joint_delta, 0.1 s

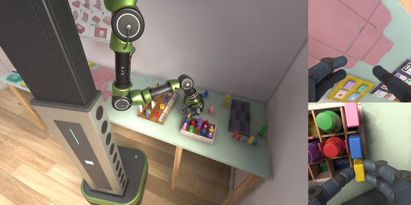R joints 69 -17 123 -20 -76 -143, 167 -519 71, 4 7 -100, 27 96 8, 10, tips 0 -14 145, 12 13 146, -12 14 146. L joints 18 -8 131 -50 -101 -108, 378 429 194, 17 23 -96, -28 94 17, 39, tips 0 29 145, 12 -27 146, -12 -27 146. Torso joints 651. Base. Camera -541 -443 792, 73 15 -67, 19 -98 -1

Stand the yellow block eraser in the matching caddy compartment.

R500500500500500500503t500498500i500501499m500503500 L500500500500500500501t500500500i500500500m500500500 B500500500
